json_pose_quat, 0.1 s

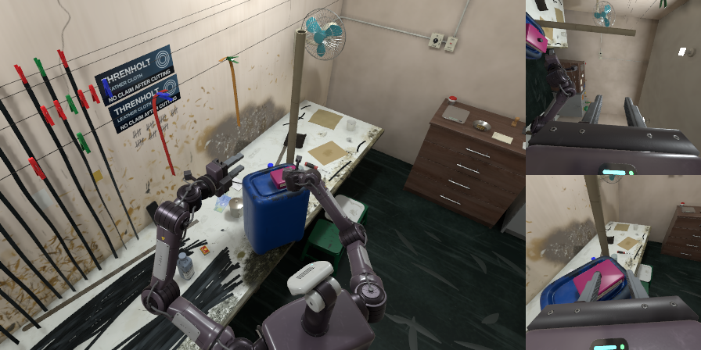R 747 -297 628, 74 -47 -49, -54 -84 0, 46. L 515 55 984, 45 -89 0, 0 0 100, 40. Base. Camera -261 302 1706, 67 -28 -69, -38 -92 1
{"right": {"position": [0.747, -0.297, 0.628], "rotation": [0.142, 0.828, -0.242, 0.486], "gripper": 0.046}, "left": {"position": [0.515, 0.055, 0.984], "rotation": [0.688, 0.687, 0.164, 0.164], "gripper": 0.040}, "base": [0.000, 0.000, 0.000]}

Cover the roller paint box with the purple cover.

{"right": {"position": [0.726, -0.301, 0.639], "rotation": [0.144, 0.829, -0.243, 0.483]}}
